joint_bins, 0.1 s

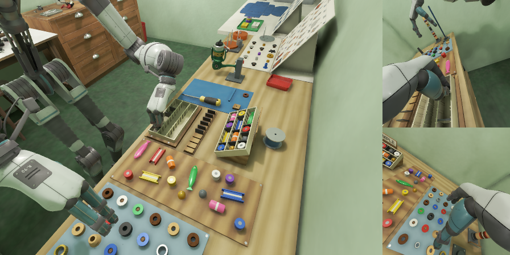R joints 26 34 3 129 30 -93 19, 584 -333 171, 0 0 -100, 100 0 0, 119, tips 21 -14 152, 30 130 154, 6 130 155. L joints 25 28 -22 119 60 -75 -39, 494 51 23, 0 -16 -99, -26 95 -15, 0, tips 19 -50 152, 25 -66 155, 9 -56 78. Torso joints 493. Base. Camera 876 -365 582, -33 60 -73, 89 45 -3

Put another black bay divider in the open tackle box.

128 128 128 128 128 128 128 255 128 128 128 128 128 128 128 128 128 128 128 128 128 128 128 128 0 128 128 128 128 128 128 128 128 128 128 128 128 128
